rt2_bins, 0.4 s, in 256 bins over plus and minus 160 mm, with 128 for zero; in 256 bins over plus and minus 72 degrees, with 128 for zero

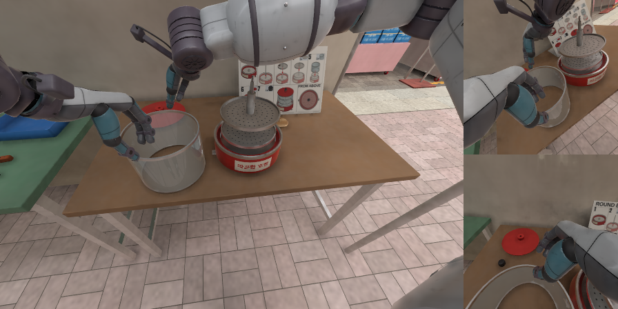R 803 -43 212, 20 42 -89, 89 -45 -1, 36, tips 21 30 153, 33 87 154, 9 86 154. L 607 67 212, -8 -15 -98, -89 45 1, 36, tips 21 -30 154, 34 -86 154, 9 -86 155. Base. Camera 252 -30 489, 64 -26 -73, -37 -93 0

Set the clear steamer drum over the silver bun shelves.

0 128 133 104 128 127 128 201 128 132 128 128 123 128 128 123 128 126 133 106 128 128 128 204 128 125 128 128 133 128 128 133 128 128 128 128
